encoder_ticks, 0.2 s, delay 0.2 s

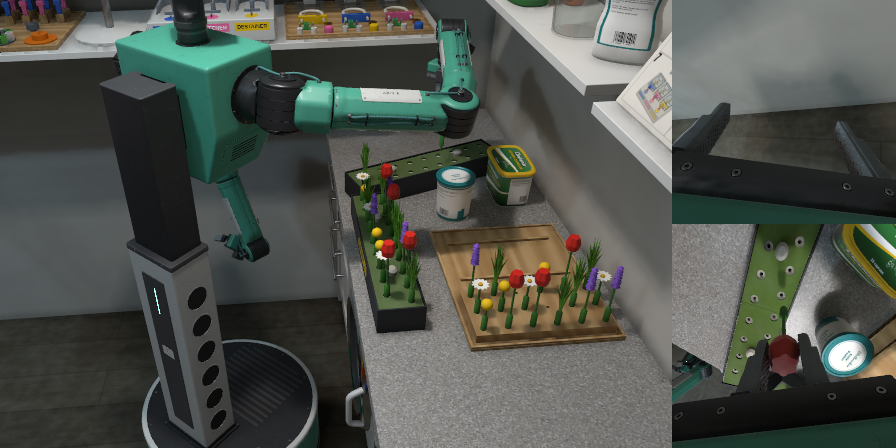R joints 80 48 -70 85 82 -103 32, 657 -348 1178, -2 0 -100, 5 -100 0, 30. L joints 33 4 -137 46 -140 90 -50, 330 286 586, 24 86 -44, 59 -49 -64, 110. Torso joints 799. Base. Camera -894 -1175 1939, 65 52 -56, 62 -79 -2
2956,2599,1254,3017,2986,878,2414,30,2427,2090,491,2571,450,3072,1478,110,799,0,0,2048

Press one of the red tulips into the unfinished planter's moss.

2936,2587,1231,3000,2968,923,2408,0,2428,2090,491,2574,450,3073,1479,110,798,0,0,2048
